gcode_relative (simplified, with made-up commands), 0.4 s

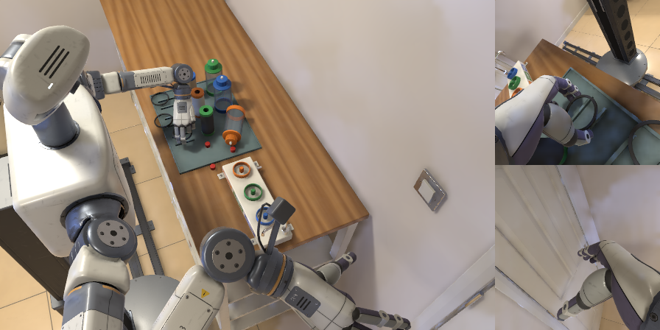R 435 -504 666, 88 0 -48, 6 -99 12, 96, tips 15 -12 123, 21 106 124, 4 106 125, -13 107 122, -28 104 102. L 355 417 43, 0 0 -100, 32 95 0, 63, tips 15 -9 124, 24 -87 125, 6 -87 125, -10 -41 61, -22 -40 55. Base. Camera 183 -637 1269, 23 54 -81, 93 -37 1

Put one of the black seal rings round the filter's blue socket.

T2 G91 G1 X-0.2 Y0.0 Z0.6 A0.0 B0.0 C0.0 S55.7
T2 M100 (thumb) -0.1 -1.2 0.0
T2 M100 (index) -0.1 2.8 0.0
T2 M100 (middle) 0.0 2.6 0.0
